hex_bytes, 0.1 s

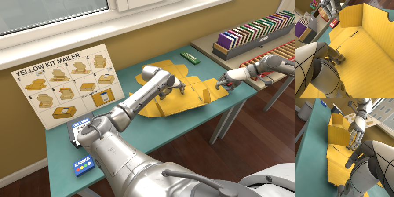R 363 626 599, -32 94 11, -95 -32 -6, 27, tips 14 19 123, 17 79 124, 7 47 80, -11 44 72. L 94 634 580, -2 99 16, -93 4 -38, 104, tips 9 10 133, 25 -112 135, 6 -112 136, -11 -113 131. Base. Camera 649, -5 75 66, 100 7 0

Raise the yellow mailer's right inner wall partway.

80181C7DA7DB8057F8E218008008008008008008008008008008008008008008008008008002108008008007FF7FB7F2800800800800800800800800800
